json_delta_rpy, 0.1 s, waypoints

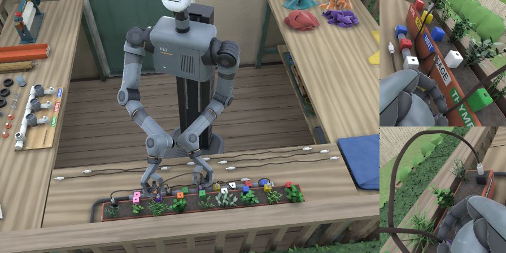R 700 105 137, 48 69 -54, 65 -69 -31, 0, tips 17 35 108, 25 54 110, 6 44 74, -13 40 66. L 569 254 62, 89 2 -46, 16 -95 27, 0, tips 17 -35 108, 25 -54 110, 6 -44 75, -13 -40 66. Base. Camera 1218 467 1412, -56 -22 -80, -33 94 -3

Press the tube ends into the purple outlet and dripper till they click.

{"right": {"position": {"x": 0.4, "y": 1.2, "z": 0.4}, "rotation": {"roll": -0.3, "pitch": -0.4, "yaw": 0.0}, "thumb": {"thumb_x": 0.1, "thumb_y": -1.1, "thumb_z": -1.2}, "index": {"index_x": -0.5, "index_y": -0.6, "index_z": -0.6}, "middle": {"middle_x": 0.0, "middle_y": 0.0, "middle_z": 0.1}, "ring": {"ring_x": -0.2, "ring_y": -0.2, "ring_z": -0.4}}, "left": {"position": {"x": 0.0, "y": 0.3, "z": -0.5}, "rotation": {"roll": 0.0, "pitch": 0.1, "yaw": 0.0}, "thumb": {"thumb_x": 0.1, "thumb_y": 1.0, "thumb_z": -1.3}, "index": {"index_x": 0.1, "index_y": 0.1, "index_z": -1.3}, "middle": {"middle_x": 0.0, "middle_y": 0.0, "middle_z": 0.1}, "ring": {"ring_x": -0.2, "ring_y": 0.5, "ring_z": -0.2}}, "base": {"forward": 0.4, "left": 0.0, "turn_left": 0.0}}
